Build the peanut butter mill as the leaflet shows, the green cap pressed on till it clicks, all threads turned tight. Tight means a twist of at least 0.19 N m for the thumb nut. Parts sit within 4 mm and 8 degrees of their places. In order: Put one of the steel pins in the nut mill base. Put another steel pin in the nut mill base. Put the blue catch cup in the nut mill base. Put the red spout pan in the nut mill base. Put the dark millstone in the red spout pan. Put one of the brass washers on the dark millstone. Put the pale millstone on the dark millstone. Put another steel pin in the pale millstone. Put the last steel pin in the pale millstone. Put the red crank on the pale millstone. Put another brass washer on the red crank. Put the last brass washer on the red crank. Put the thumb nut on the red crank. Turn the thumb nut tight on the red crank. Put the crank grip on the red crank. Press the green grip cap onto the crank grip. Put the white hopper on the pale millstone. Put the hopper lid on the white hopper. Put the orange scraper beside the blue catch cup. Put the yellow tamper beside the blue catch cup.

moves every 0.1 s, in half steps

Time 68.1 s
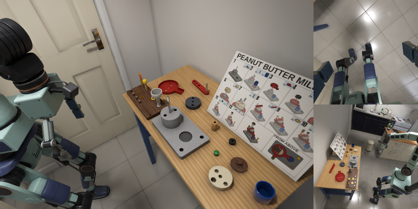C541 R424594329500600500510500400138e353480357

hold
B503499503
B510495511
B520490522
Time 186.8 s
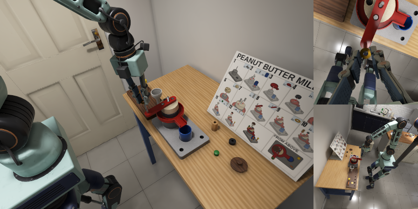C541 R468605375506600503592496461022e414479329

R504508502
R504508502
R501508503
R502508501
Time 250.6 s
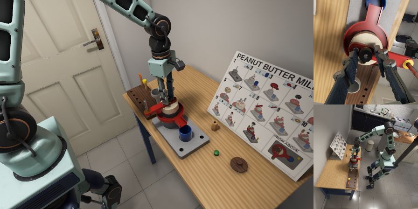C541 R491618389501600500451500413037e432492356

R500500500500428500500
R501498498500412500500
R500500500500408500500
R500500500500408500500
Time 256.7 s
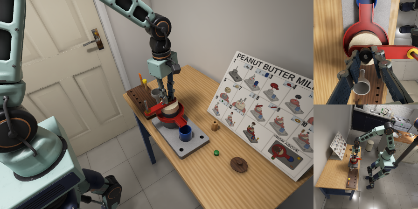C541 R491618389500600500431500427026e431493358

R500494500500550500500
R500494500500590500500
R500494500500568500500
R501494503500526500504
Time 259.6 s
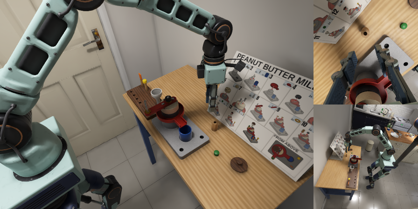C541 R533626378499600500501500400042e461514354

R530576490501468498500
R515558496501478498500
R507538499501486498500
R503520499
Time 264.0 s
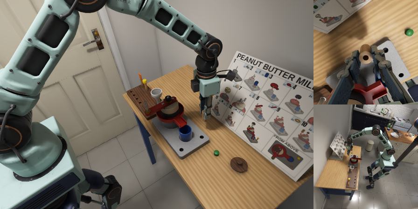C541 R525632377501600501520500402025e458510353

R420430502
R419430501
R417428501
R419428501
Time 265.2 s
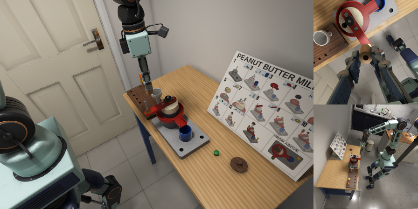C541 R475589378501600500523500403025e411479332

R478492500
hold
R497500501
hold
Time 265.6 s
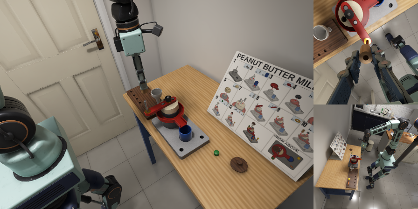C541 R472588378500600500523500403025e410478331

hold
R494510495
R489522490
R491532491501500498500
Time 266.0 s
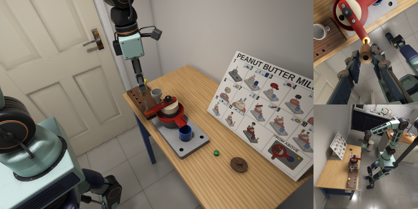C541 R470591377500600500523500403025e409478331

R496538496
R498532499
R500524500
R500526500
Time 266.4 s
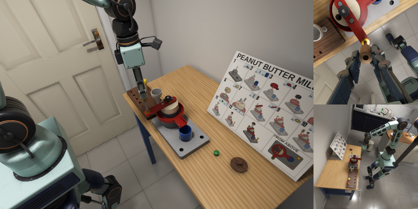C541 R470598376501600500523500403025e411479332

R500532500
R500540500
R500544500
R500544500
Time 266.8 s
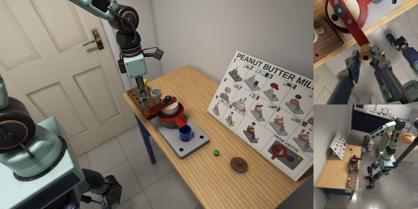C541 R470607376500600500523500403025e415480336

R500540500
R500530500
R500516500
R500506500
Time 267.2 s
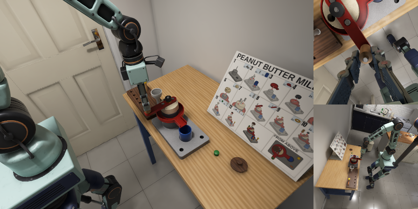C541 R470613376500600500523500403025e418482339

R500502500
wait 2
R500500500500500500510
R500500500500500500509
hold
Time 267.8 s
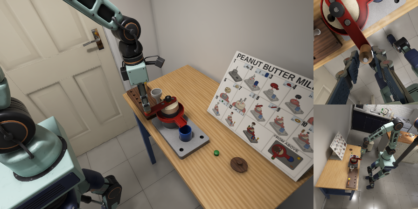C541 R470613376501600500523500403034e419482339

hold
R500494500
R500480500
R503458499
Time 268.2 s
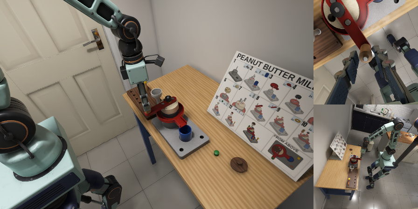C541 R470611376501600500523500403034e418481338

R504434497
R515424492
R533436483
R556464474499498502503
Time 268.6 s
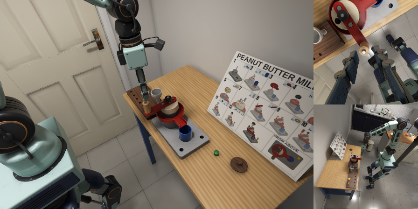C541 R473596375501600500523500403034e412479333

R574496464
R583522459500498500500
R584540457
R582550458500498500500
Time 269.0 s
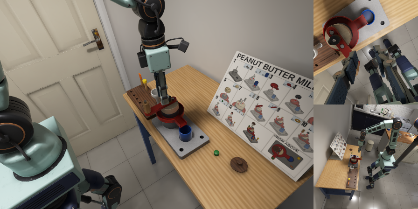C541 R491599366500600500524500403037e423482336

R578556461500496500500
R575560462
R575562462499498497500
R574562464499498497500
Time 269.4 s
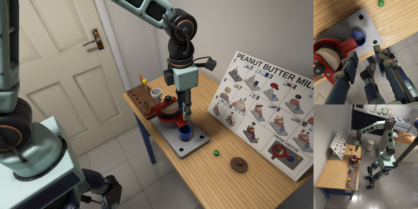C541 R507612358499600500526500404037e439490340

R574562464501498498500
R570566464501498498500
R567570465
R562574471499496497500
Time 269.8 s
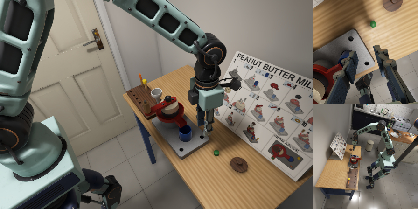C541 R523626350499600500528500404037e455502340

R554580473
R541578481
R527570487
R514552494
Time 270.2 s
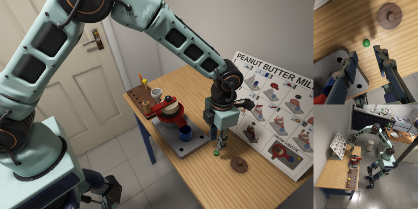C541 R532643346499600500529500404037e467515340

R505534498501498498500
R500518500
R500506500501500498500
hold
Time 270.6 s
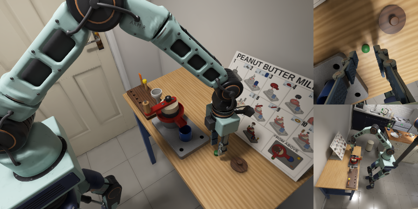C541 R533648346500600500530500405037e469517339

hold
R500512500
R500526500
R500536500
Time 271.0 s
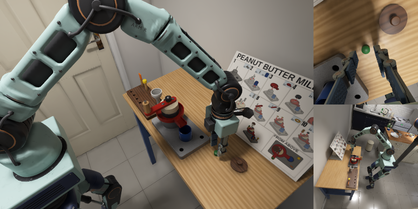C541 R533651346500600500530500405037e470519339

R500536500
R498530499
R500518500
R500508500
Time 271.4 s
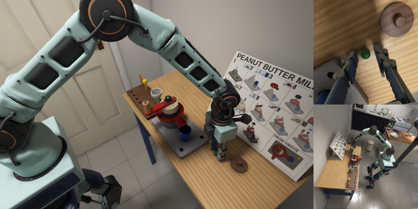C541 R533657346500600500530500404037e473523340

hold
hold
R500500500500500500472
hold
hold
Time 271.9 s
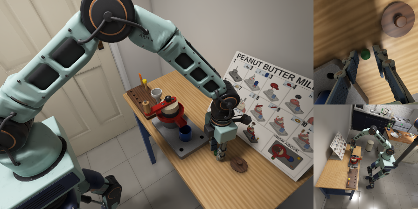C541 R533657346500600500530500404029e473523340

hold
hold
hold
hold
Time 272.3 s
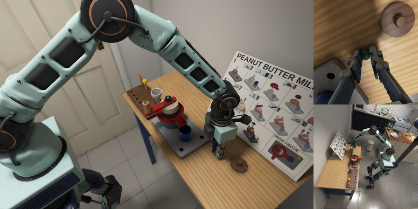C541 R533657346500600500530500404019e473523340

hold
R497488501
R491472504
R473452513
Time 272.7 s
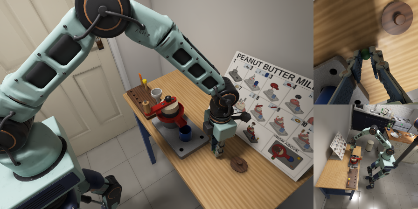C541 R531653346500600500530500404018e471521340

R455440522
R443432529
R434432534
R431432535499498502500
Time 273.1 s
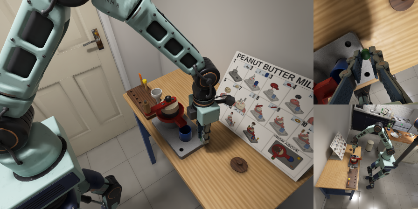C541 R518639353501600500530500405018e460507342

R431432535
R431434535
R431434535
R431434535
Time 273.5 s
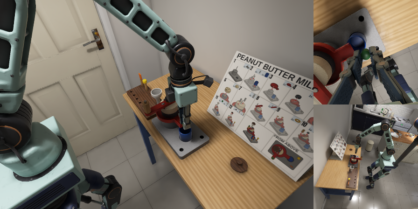C541 R503624360501600500530500405018e444494343

R431432535
R428432535501498503500
R428432535
R430434536
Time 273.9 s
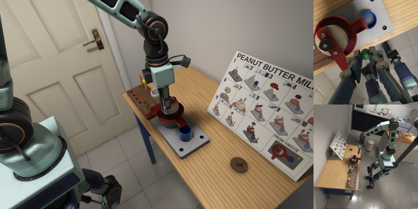C541 R488609367501600501531500405018e427484340

R433436535
R434444534
R437456531
R449482526
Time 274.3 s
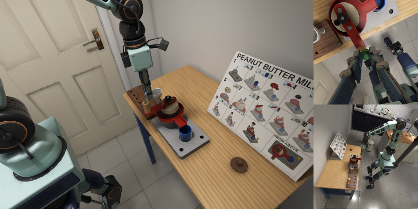C541 R474598374501600501531500405018e414479334

R463506520
R478520512
R491520504
R500512500
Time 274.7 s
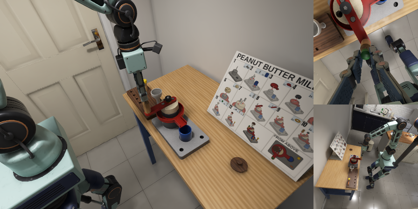C541 R470602376500600501531501405018e413479334

hold
hold
R500500500
hold
R500506500
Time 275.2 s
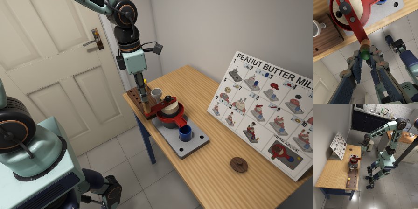C541 R470602376500600501531501405018e413479334

R500514500
R500518500
R500518500498498499500
R500518500
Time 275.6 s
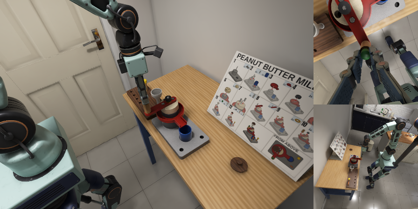C541 R470606376500600500532500405018e415480336

R500520500500500500500
R500514500
R501516498
hold
hold
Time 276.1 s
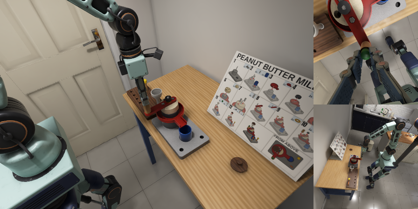C541 R470606376501600501532501405018e415480336

R500506500
R500498500
R501496498
hold
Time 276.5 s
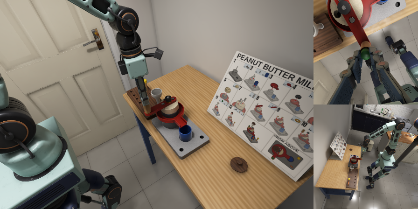C541 R470606376500600501532500405018e415480336

hold
R500500500
hold
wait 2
R500500500500500500510
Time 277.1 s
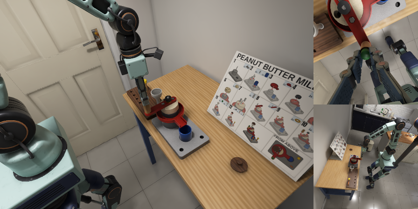C541 R470606376500600501532500405018e415480336

hold
hold
hold
R500494500
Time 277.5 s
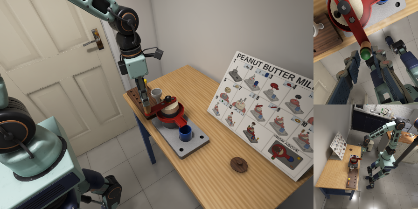C541 R470606376500600501532500405029e415480336

R500480500
R501466503
R502456510500498500500
R504460527500496500500
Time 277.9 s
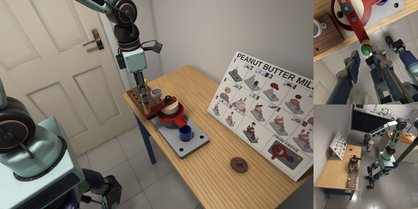C541 R470600377501600501532500405029e412479334

R508484551500494500500
R511516571499492502500
R514540583500492500500
R515552586500490500500
